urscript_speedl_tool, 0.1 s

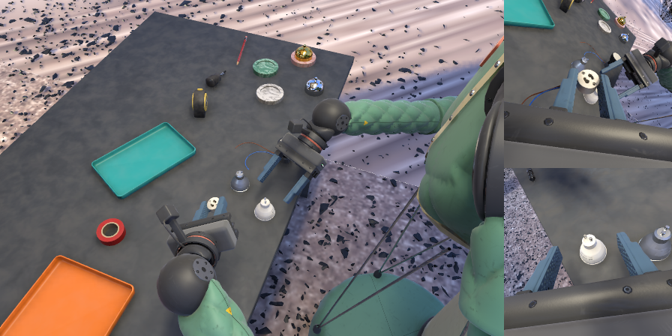R 57 744 558, -62 52 -59, -69 0 72, 74. L -72 643 436, 11 37 92, 93 -36 4, 27. Camera 816, 0 77 64, 100 0 0

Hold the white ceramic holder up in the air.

speedl(in_tool([0.000, 0.000, 0.000, 0.00, 0.00, 0.00]), a=5) # right
rq_move(83) # right
speedl(in_tool([0.000, 0.000, 0.000, 0.00, 0.00, 0.00]), a=5) # left
rq_move(255) # left
